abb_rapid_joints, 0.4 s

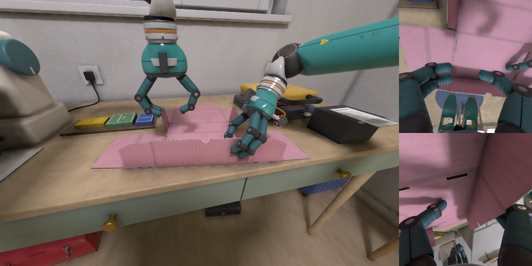R joints 79 52 -69 83 -62 71 33, 456 -80 792, -36 54 -76, -93 -16 33, 65, tips 0 -44 143, 12 38 143, -12 39 143. L joints 125 43 -114 95 -71 57 -13, 500 71 858, 2 0 -100, 16 -99 0, 43, tips 0 31 130, 12 -30 131, -12 -29 131. Torso joints 432. Base. Head 0 31. Camera 192 0 990, 85 0 -52, 0 -100 0
T_ROB_R: MoveAbsJ [79.0,51.7,-69.3,83.0,-61.9,70.8,33.2], vmax, fine, tool0;
T_ROB_R: g_MoveTo 65.1;
T_ROB_R: Set_thumb [0.0,-43.6,143.0];
T_ROB_R: Set_index [11.5,38.0,143.1];
T_ROB_R: Set_middle [-11.5,39.3,142.8];
T_ROB_L: MoveAbsJ [125.4,43.2,-113.9,95.2,-70.7,57.2,-13.2], vmax, fine, tool0;
T_ROB_L: g_MoveTo 43.0;
T_ROB_L: Set_thumb [0.0,30.7,130.1];
T_ROB_L: Set_index [11.5,-29.5,130.9];
T_ROB_L: Set_middle [-11.5,-29.2,130.7];
Set_torso [431.5];
Set_base [0.0,0.0,0.0];
Set_head [0.1,31.4];

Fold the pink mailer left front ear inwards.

T_ROB_R: MoveAbsJ [78.4,50.4,-70.5,81.2,-61.7,72.3,33.3], vmax, fine, tool0;
T_ROB_R: g_MoveTo 56.4;
T_ROB_R: Set_thumb [0.0,-38.4,142.0];
T_ROB_R: Set_index [11.5,35.3,142.0];
T_ROB_R: Set_middle [-11.5,36.6,141.2];
T_ROB_L: MoveAbsJ [127.8,46.6,-116.7,101.2,-71.1,55.2,5.6], vmax, fine, tool0;
T_ROB_L: g_MoveTo 46.5;
T_ROB_L: Set_thumb [0.0,32.4,129.4];
T_ROB_L: Set_index [11.5,-31.1,131.0];
T_ROB_L: Set_middle [-11.5,-31.2,130.8];
Set_torso [430.2];
Set_base [-0.2,0.1,0.0];
